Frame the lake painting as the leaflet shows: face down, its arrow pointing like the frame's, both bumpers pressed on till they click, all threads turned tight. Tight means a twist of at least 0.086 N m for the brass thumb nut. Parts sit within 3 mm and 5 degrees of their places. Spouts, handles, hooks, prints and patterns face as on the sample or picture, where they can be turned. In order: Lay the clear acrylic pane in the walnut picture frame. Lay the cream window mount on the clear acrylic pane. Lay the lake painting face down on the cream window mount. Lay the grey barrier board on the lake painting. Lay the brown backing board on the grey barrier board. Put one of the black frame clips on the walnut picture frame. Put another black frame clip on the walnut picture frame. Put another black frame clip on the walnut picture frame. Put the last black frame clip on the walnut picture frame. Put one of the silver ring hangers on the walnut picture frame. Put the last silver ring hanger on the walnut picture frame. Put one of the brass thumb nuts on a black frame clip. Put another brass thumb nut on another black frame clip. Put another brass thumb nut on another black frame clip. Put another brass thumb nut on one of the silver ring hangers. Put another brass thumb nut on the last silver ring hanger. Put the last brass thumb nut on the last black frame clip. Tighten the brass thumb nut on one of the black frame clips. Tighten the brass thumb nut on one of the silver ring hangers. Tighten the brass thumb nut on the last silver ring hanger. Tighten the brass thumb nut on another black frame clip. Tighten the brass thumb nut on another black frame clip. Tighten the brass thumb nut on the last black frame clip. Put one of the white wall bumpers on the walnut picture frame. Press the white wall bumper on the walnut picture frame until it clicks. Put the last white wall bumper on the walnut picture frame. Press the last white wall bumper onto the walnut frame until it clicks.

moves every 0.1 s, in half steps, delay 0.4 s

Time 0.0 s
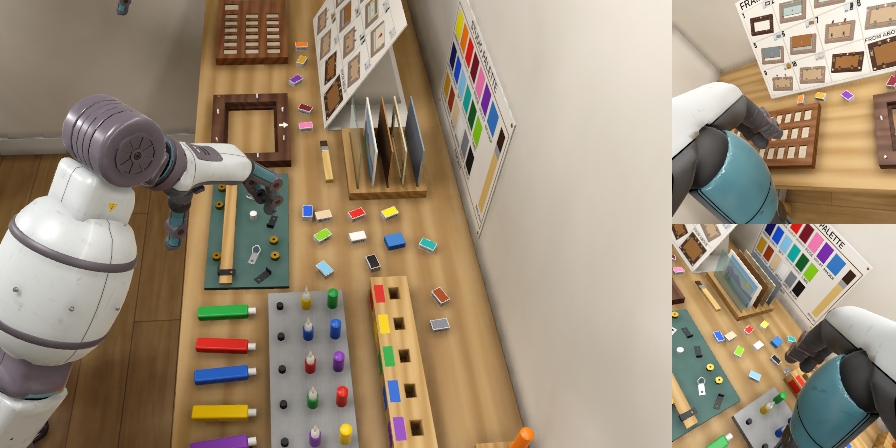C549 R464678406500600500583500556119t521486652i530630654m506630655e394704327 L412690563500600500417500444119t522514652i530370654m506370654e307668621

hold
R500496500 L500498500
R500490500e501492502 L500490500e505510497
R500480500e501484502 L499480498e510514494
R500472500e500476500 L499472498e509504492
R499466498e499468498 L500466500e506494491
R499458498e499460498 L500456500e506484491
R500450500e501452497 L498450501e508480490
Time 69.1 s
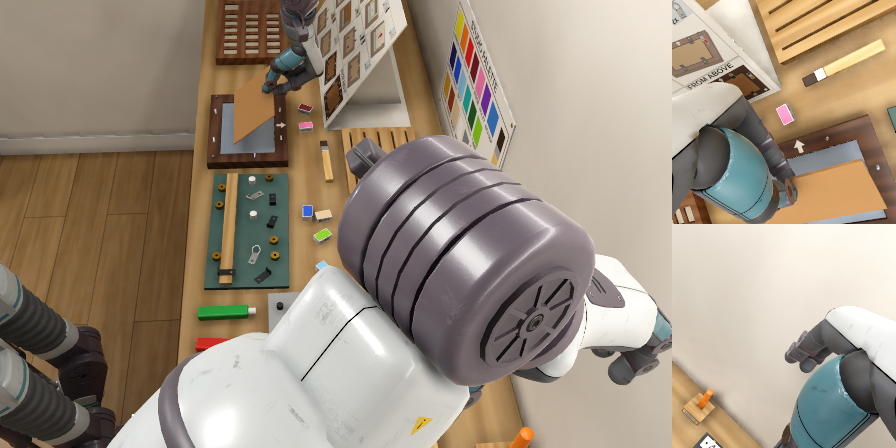C549 R539610311500600500594500533119t521486652i530630654m506630655e444627249 L470716524433574496431435468000t521451652i525435655m509445579e396606564

hold
L500508500503500501500
L499518498506502501500
L499522498506502501500
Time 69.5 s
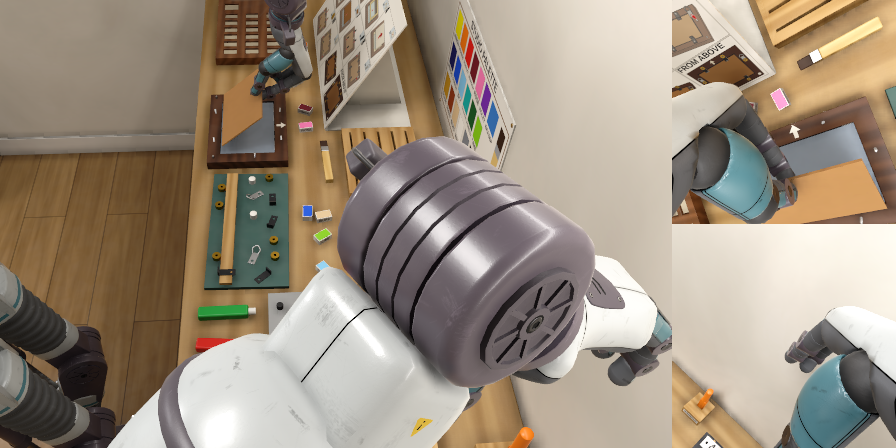C549 R539610311500600500594500533119t521486652i530630654m506630655e444626249 L468717524433574496431435469000t521451652i525435655m509445579e394606564

L500518500506500501500
L499512498
L498508497
L499504498499500498500
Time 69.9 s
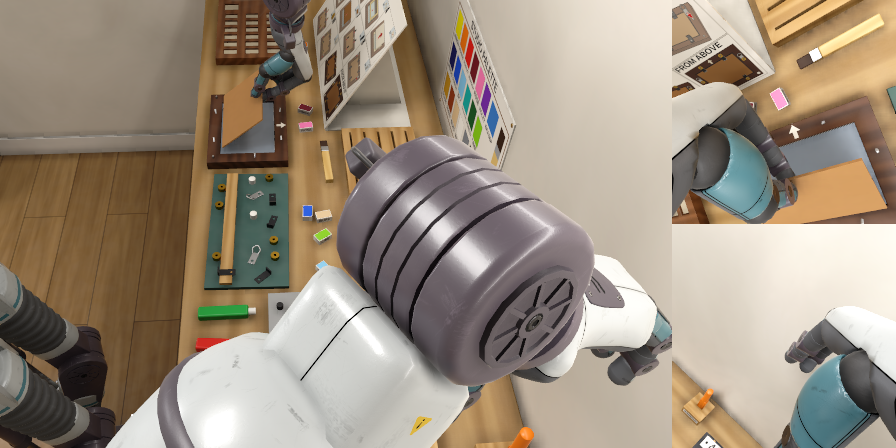C549 R539610311500600500594500533119t521486652i530630654m506630655e444626249 L467720524432573498431435468000t521451652i525435655m509445579e396608564

L497504499497500499500
L497504502496500500500
L496504505493500500500t505478491i504523490
L496502505t501492497i501508497
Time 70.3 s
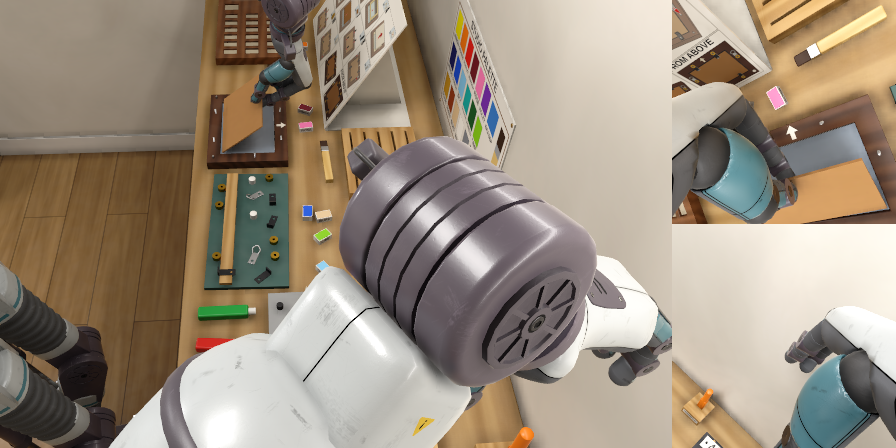C549 R539610311500600500594500533119t521486652i530630654m506630655e444626249 L467722524432573499431436467000t521451652i525435655m509445579e397608563

L497502502t500501500i499500500
L497500499i499500500
Lt500501500i500499500
hold
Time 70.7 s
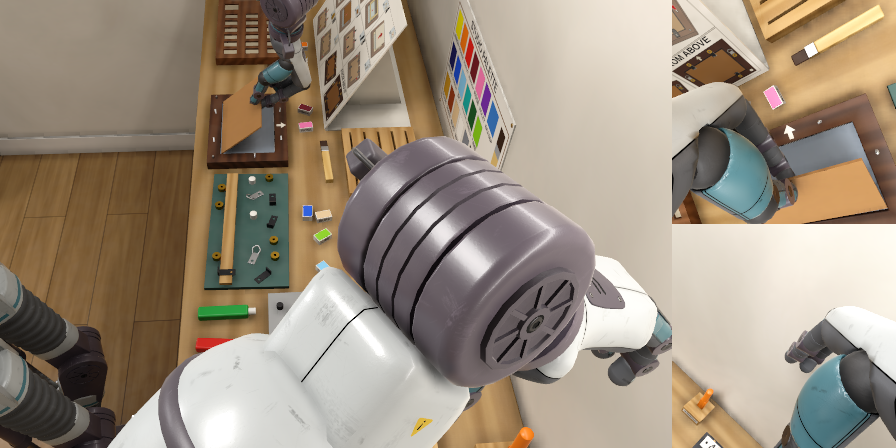C549 R539610311500600500594500533119t521486652i530630654m506630655e444626249 L467723524432573496431435469000t522451652i526435655m509445579e395609564

L500502500501500497500t501502500i500498499
L500500500500500496500t501507500i499492499m500501504
L498498501500500493500t501512500i499487499m500502506
L501496502502500485500t500508501i498490500m500501509
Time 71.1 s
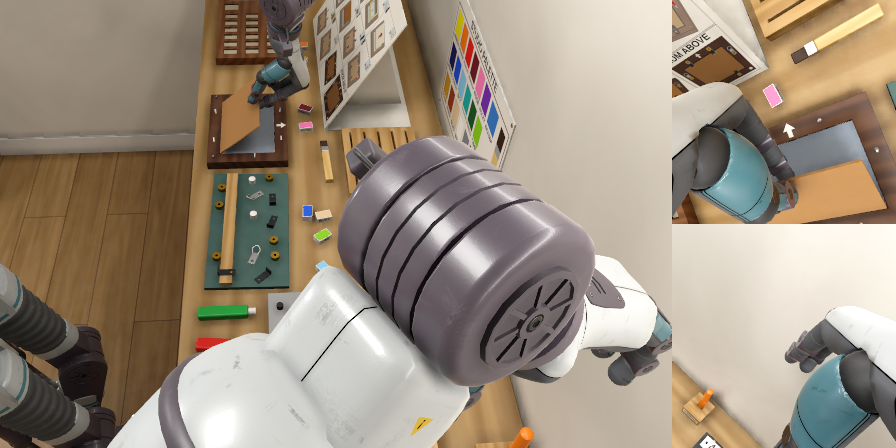C549 R539610311500600500594500533119t521486652i530630654m506630655e444626249 L466723524432573496431435469000t521453653i525432655m509445579e395609564

L504496500501500478500t500503501i499495501m500500507
L508506498500500481500i500500501m500500506
L512522500501500486500
L513532502501500490500m500500503e505508497
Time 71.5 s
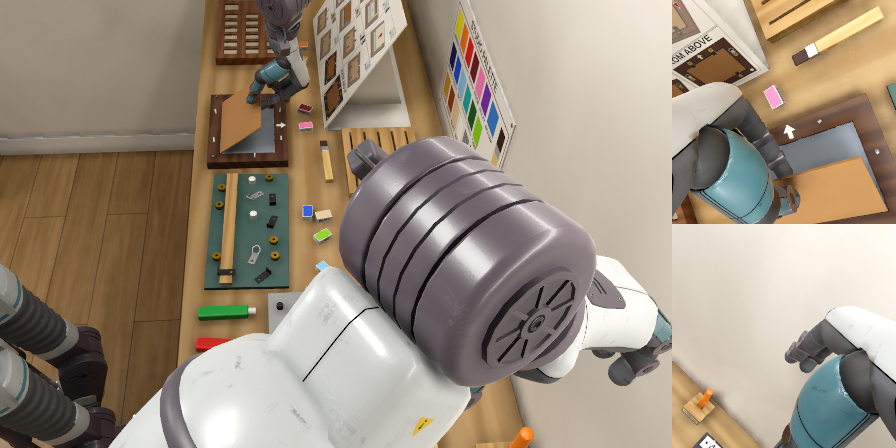C549 R539610311500600500594500533119t521486652i530630654m506630655e444626249 L466723524436576497428438469006t522461653i524423654m509446583e391609565

L513534502501500494500m500499503
L513534502501500494500
L509532499500500493500
L507514500501500483500
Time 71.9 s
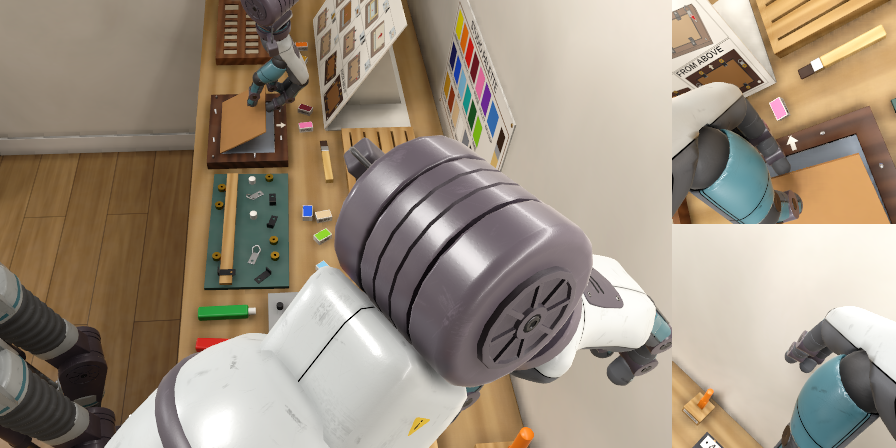C549 R539610311500600500594500533119t521486652i530630654m506630655e444626249 L469726524446584497421448469008t522462653i524421655m509446590e389610566

L504496502502500473500
L494478501502500468500
L490464499502500466500
L493464500503500470500
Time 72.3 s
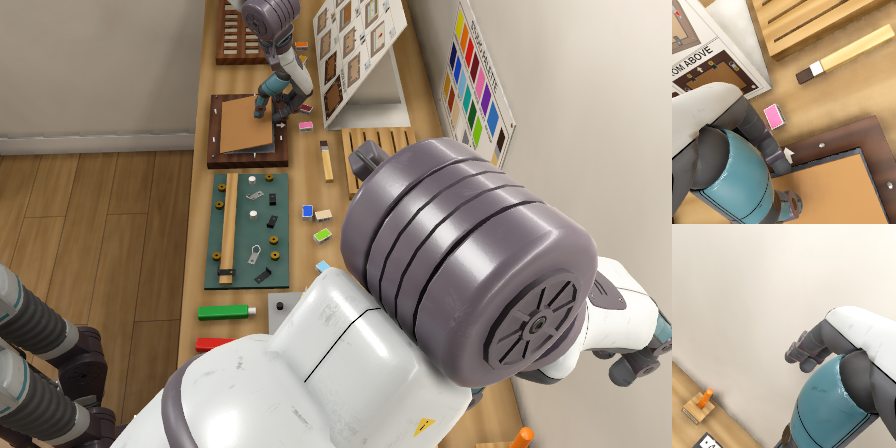C549 R539610311500600500594500533119t521486652i530630654m506630655e444626249 L472733524450587497418452469009t522462653i524421655m509445593e389613566

L493474500501500478500
L497488499500500488500
L500498500
hold
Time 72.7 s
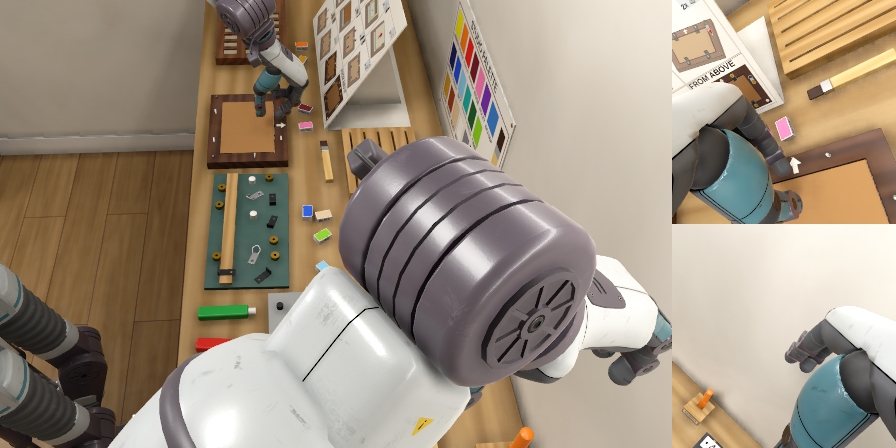C549 R539610311500600501594500533119t521486652i530630654m506630655e444626249 L472728524472596499409473468008t522462653i524421655m509445593e374612569

hold
hold
Lt500506501i499493501
Lt499521503i498476503
